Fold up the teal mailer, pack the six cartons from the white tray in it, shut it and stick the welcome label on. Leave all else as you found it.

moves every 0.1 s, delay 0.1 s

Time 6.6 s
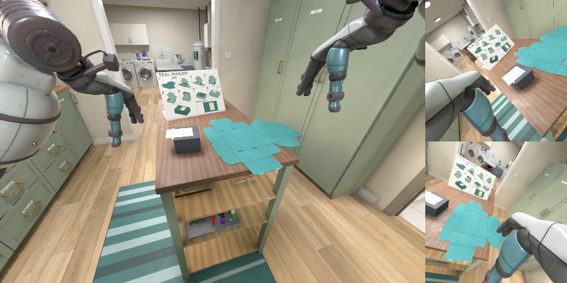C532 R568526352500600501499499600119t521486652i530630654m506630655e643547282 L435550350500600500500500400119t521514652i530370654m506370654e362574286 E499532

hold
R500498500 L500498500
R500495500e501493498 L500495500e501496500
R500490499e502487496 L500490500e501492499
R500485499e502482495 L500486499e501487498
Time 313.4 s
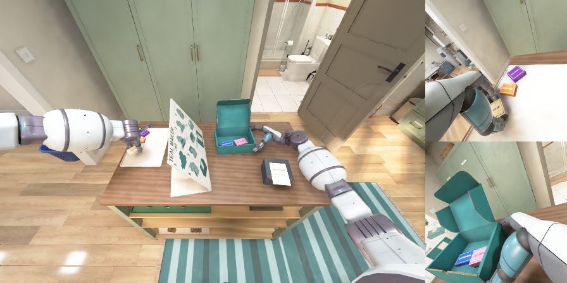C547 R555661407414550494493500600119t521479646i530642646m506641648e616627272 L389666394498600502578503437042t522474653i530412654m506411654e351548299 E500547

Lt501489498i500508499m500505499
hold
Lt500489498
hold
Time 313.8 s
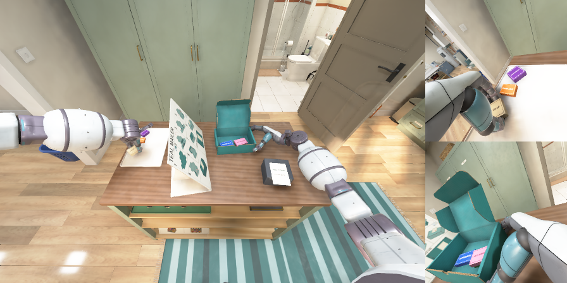C547 R555661407414550494493500600119t520479646i530642646m506641648e616627272 L389666394498600502578503437040t522473653i530413655m506412654e351548299 E500547

hold
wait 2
Rt501509503 L500499499
hold
hold
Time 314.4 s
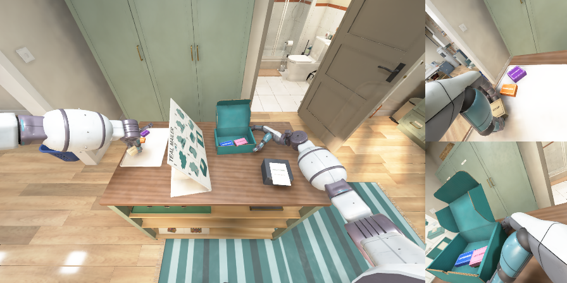C547 R555661407414550494493500600119t521479646i530642646m506641648e616627272 L389666394498600502578503437040t521473653i530413655m506412654e351548299 E500547

hold
L500494500
L500488500
L500477500
L500469499e493484492
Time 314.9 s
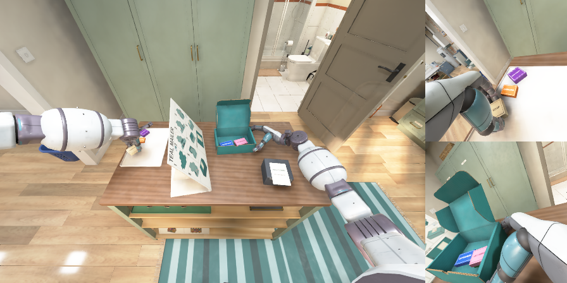C547 R555661407414550494493500600119t521479646i530642646m506641648e616627272 L389662394498600502578503437040t521473653i530413655m506412654e350546298 E500547

L501457499e491479490
L502448499e490477487
L502445498499501500500e489478485
L503443499499503499500e490478484
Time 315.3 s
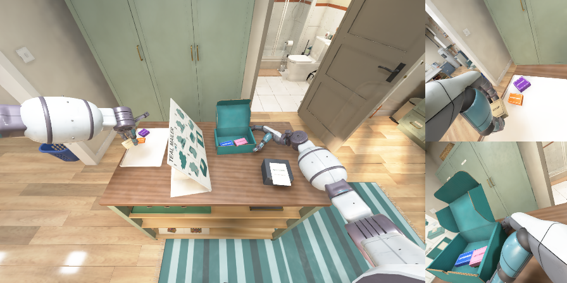C547 R555661407414550494493500600119t521479646i530642646m506641648e616627272 L389644393498600503578503437040t521473653i530413655m506412654e346537292 E500547

L504445498499503500500e491479485
L506444498499504500500e493480486
L510446497499504500500e495481489
L515446498500505500500e497482492
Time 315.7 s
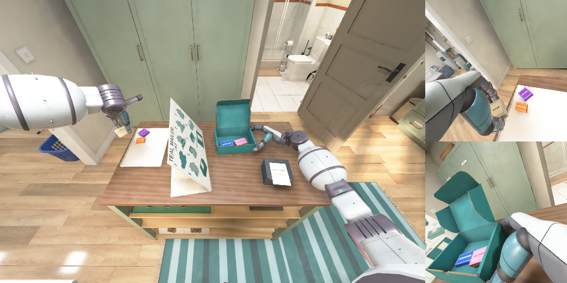C547 R555662407414550494493500600119t521479646i530643646m506641648e616627272 L391621393498600502574503433040t521473653i530413655m506412654e342529286 E500547

L521450497499505500500e500482497
L527452497499505500500e503483501
L535457498500506500500e507482507
L542463498500506500500e511482512
